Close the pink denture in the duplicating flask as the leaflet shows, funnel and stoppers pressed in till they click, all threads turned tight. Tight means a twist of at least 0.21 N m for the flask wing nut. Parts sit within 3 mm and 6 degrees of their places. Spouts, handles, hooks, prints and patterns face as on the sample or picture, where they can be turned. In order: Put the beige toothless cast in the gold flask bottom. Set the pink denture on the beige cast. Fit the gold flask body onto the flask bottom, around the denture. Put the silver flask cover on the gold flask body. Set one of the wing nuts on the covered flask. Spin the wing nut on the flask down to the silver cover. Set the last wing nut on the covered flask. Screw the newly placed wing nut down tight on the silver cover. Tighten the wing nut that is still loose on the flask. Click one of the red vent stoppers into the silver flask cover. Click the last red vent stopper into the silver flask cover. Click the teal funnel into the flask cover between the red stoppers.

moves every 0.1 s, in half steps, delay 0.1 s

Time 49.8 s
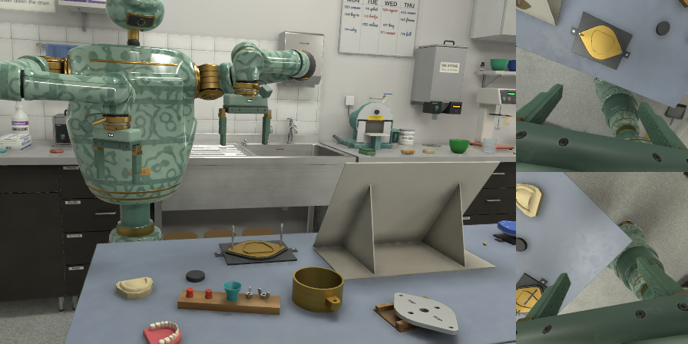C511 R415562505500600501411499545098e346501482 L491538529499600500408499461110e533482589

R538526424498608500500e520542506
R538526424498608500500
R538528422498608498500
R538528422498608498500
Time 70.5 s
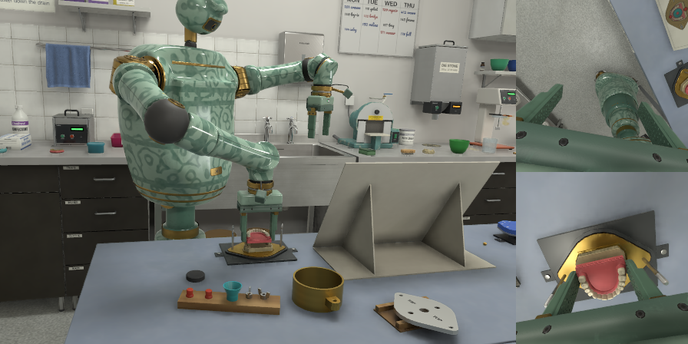C511 R503602513500600500403500476067e453520468 L550538593499600499448499414110e549482665

R500504500
hold
hold
R500500500500500500513
R500498500
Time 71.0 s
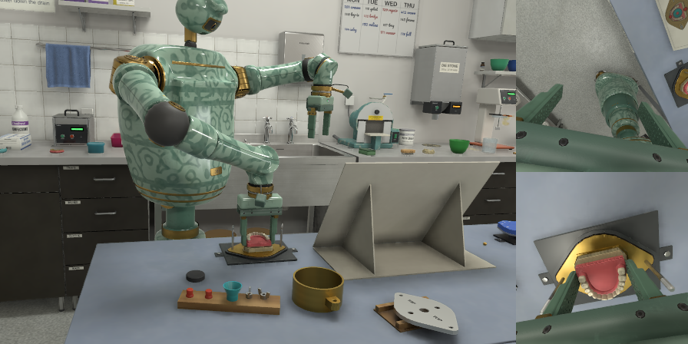C511 R503603513500600500403500476067e452520469 L550538593499600499448499414110e549482665

hold
hold
hold
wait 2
R498464500
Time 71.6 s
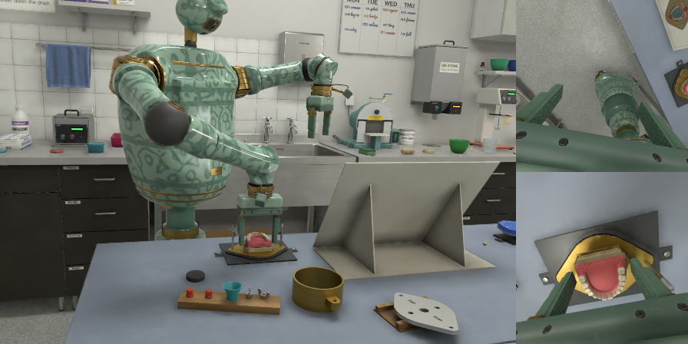C511 R503603513500600500403500476080e453520469 L550538593499600499448499414110e549482665

R498428500
R501408494
R504412483498498500460
R514432452500498502460
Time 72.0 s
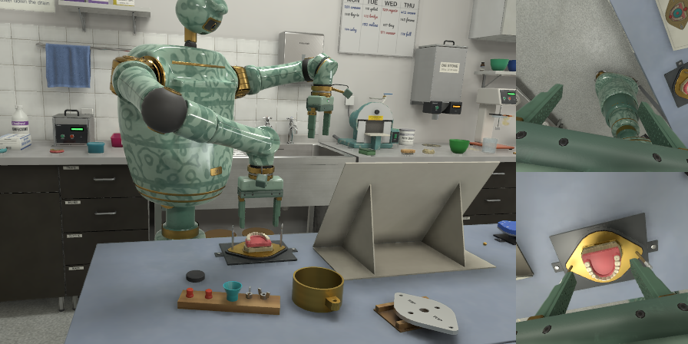C511 R504586512501600500403501476075e451510465 L550538593499600499448499414110e549482665

R525456421500496502460
R534478394500494500488
R537492381500492500500
R540500376500492500500
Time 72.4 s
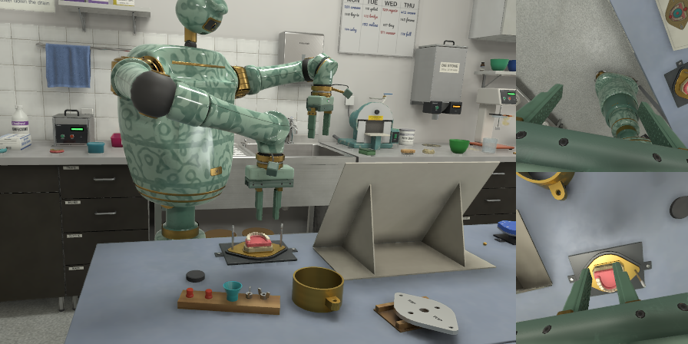C511 R510580491500600500404500472032e447504462 L550538593499600499448499414110e549482665

R540502376500494498500
R540502376500494498500
R538506379500492498500
R536520387498492498500
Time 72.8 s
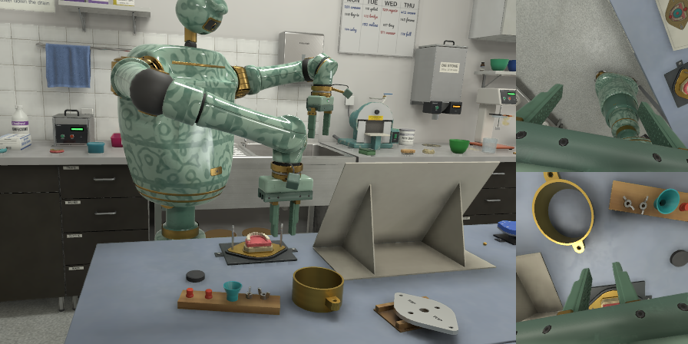C511 R518581465500600501406500467032e449504463 L550538593499600499448499414110e549482666

R532536403498494498500
R522552436
R511558469
R504542491
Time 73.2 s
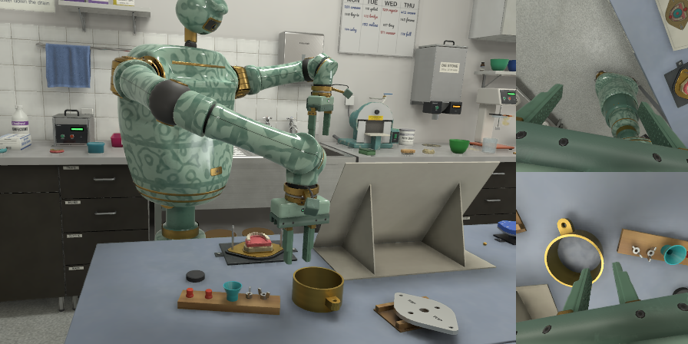C511 R523591450500600501407500464032e457511468 L550538593499600499448499414110e549482665

hold
hold
hold
hold
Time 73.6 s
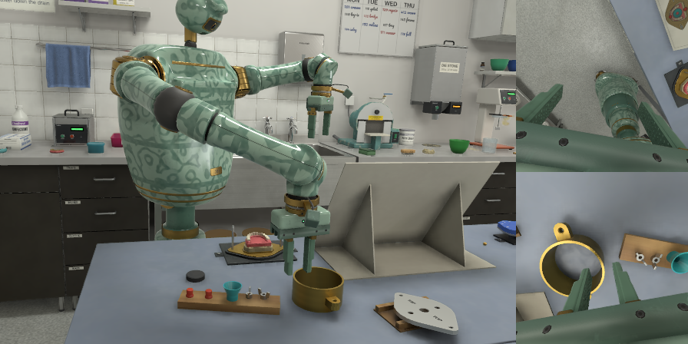C511 R523593450500600500407500464032e457512469 L550538593499600499448499414110e549482665

hold
R498518500500498500500
R498536500
R498544502
R500538502
